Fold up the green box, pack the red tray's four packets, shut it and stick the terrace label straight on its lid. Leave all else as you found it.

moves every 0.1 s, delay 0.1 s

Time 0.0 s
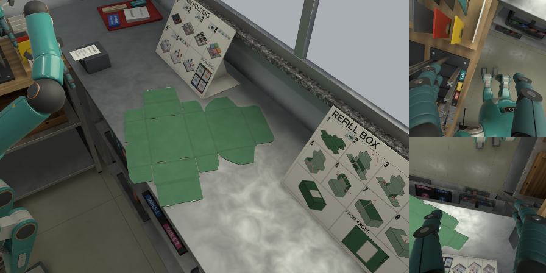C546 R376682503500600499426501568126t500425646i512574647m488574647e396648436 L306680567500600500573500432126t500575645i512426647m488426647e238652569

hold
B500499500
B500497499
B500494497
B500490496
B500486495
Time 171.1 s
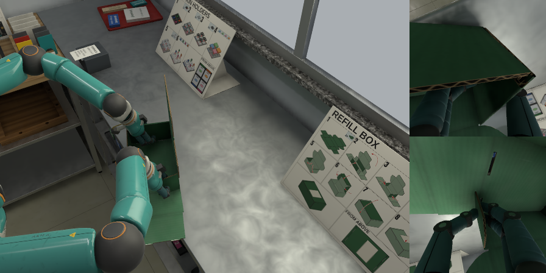C546 R470723415529591530460483590000t500494643i512508646m488508647e462647327 L453724472532590529479477595005t500513644i512491644m488492643e369653486

L499491505475505496500t500486494i500509497
Rm500483492 L499494506471505495500m500510496
Rt500510495 L500497506470505495500
L500501505474505495500t500490495i500511495m500513494
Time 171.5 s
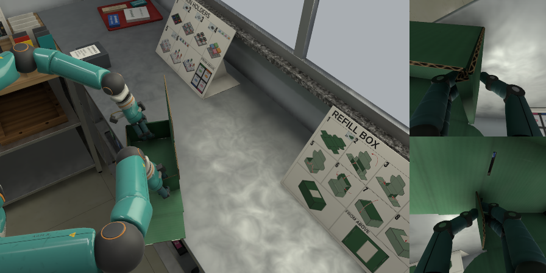C546 R470723414529591530460483590000t500494643i512508646m488508647e462647327 L452721473538592492485514598004t500510643i512489645m488489645e359656493

L500504504481504495500
R501507499 L500507503489502497500t500491496m500515493
L501509502495500499500t500491497
L501509502497500499500
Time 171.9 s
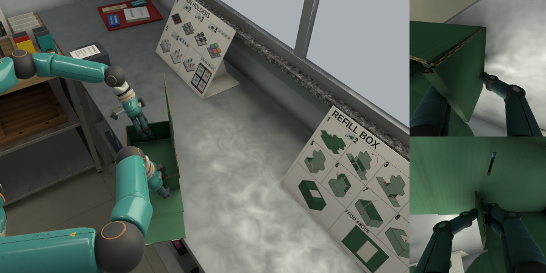C546 R470723415529591530460483590000t500494643i512508646m488508647e462647327 L452723473541586470491536593005t500510643i512489645m488488646e354664495

Rt500510496i500487494 L500511501t500491497e499504500
L500514501t500492497m500516493
L499517501
L499519500t500489495i500509496m500511495
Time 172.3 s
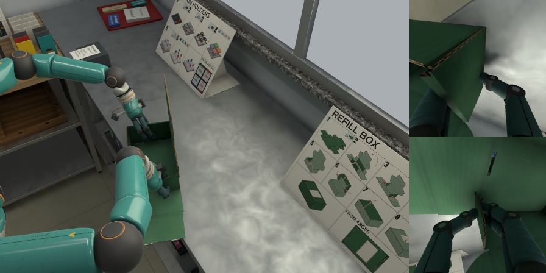C546 R470723415529591530460483590000t500494643i512508646m488508647e462647327 L452724474543585469491538592004t500510643i512489645m488488646e354664495

L499521500
hold
L499520500
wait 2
Rt500508497i500489495m500485493 L499515500t500493498i500508498m500510497
Rt500507498i500490496m500486494 L499509500t500494499i500507498m500509497
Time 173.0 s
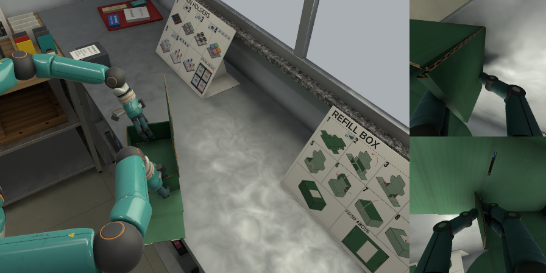C546 R470723415529591530460483590000t500494643i512508646m488508647e462647327 L452724474543585470491537592004t500509642i512488645m488487646e354664495

R501505499t500505498i500491496m500487494 L500504500t500495499i500506498m500508497
R501503499t500505499i500492497m500488495 L500500500t500496499i500506498m500508497
R501501499i500493497 L500498500t500496499i500505499m500507498
R501500499t500504498m500489495 L500497500t500496499
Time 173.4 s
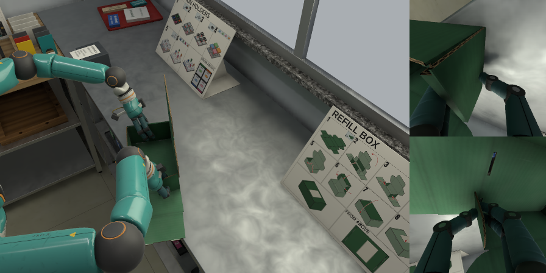C546 R470723415528591530460483590000t500493643i512508646m488508647e462647327 L452724474542586470491537592006t500510643i512488645m488487646e354664495

R502499499t500505498 Lt500496499i500504499m500506498
R502498499i500494498
Ri500495498
Li500503499m500505498
